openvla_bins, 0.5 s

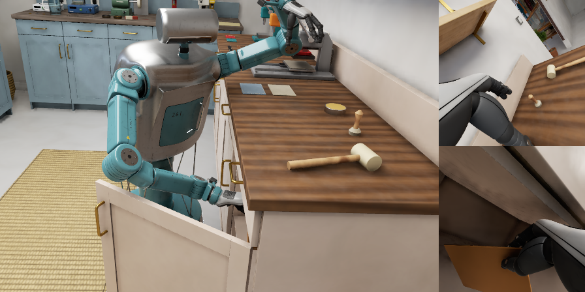R 117 240 1280, 59 73 34, 73 -32 -60, 0, tips 16 41 124, 22 54 125, 2 53 125. L 285 -361 1271, 13 95 27, -72 -9 68, 96, tips 15 12 123, 21 -106 124, 4 -106 125. Camera 965, 6 -90 -44

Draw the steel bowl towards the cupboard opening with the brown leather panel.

198 133 119 79 166 112 0 128 128 128 128 128 128 128 128 128 128 128 128 128 128 128 255 128 128 128 128 128 128 128 128 128
